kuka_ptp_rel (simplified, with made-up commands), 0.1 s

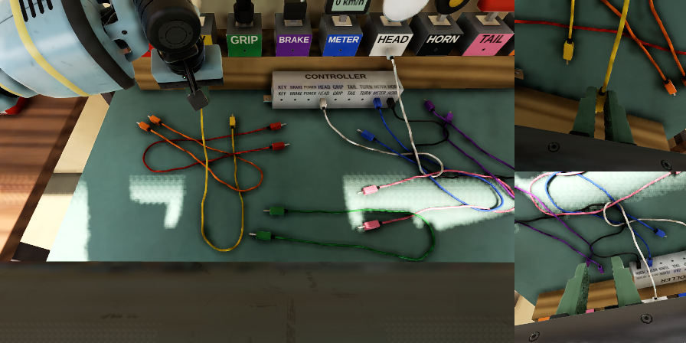R joints 127 85 -80 125 89 -90 39, 436 -411 201, 32 0 -95, 0 100 0, 27. L joints 111 29 -81 98 66 -91 73, 580 119 99, 31 2 -95, -10 100 -1, 11. Torso joints 375. Base. Head 0 60. Camera 192 0 460, 50 0 -87, 0 -100 0

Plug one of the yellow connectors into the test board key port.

R: PTP_REL {A1 0.00, A2 -0.06, A3 0.00, A4 -0.08, A5 0.00, A6 -0.01, A7 -0.02}
L: PTP_REL {A1 1.04, A2 -0.18, A3 0.71, A4 -3.09, A5 1.00, A6 0.12, A7 -4.54}
L: GRIP(0.3)
